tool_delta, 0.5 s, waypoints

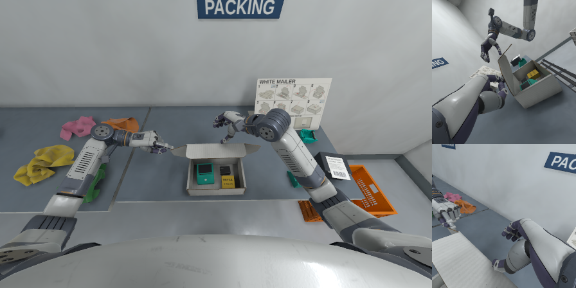R 15 424 375, -48 88 4, -35 -23 91, 59, tips 16 10 125, 21 84 125, 4 84 126, -12 85 121, -27 83 111. L -231 530 356, 49 87 5, -87 49 -9, 0, tips 32 -78 94, 29 -110 122, 5 -40 64, -10 -38 59, -22 -37 54. Base. Head 0 53. Camera 1484, 0 80 60, 100 0 0

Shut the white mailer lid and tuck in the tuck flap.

R497501504499499500501t492500500i500500500m500499500r500500500l499504499 L563482532514487480500t501501500i501499500m500500500r500500501l500500501 B500500500 E499500
